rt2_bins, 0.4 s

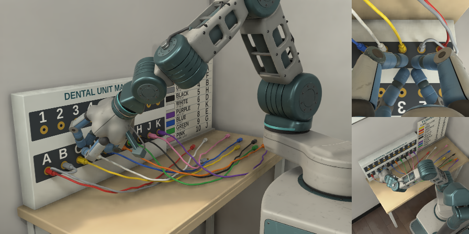R 571 225 958, 76 1 -65, 45 71 54, 14, tips 0 -18 154, 15 0 153, 0 14 153, -15 0 153. Camera -71 745 1212, 58 -79 -23, -81 -59 -1

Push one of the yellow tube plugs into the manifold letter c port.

0 139 145 122 128 139 128 211 128 128 128 129 128 128 128 128 128 127 128 128
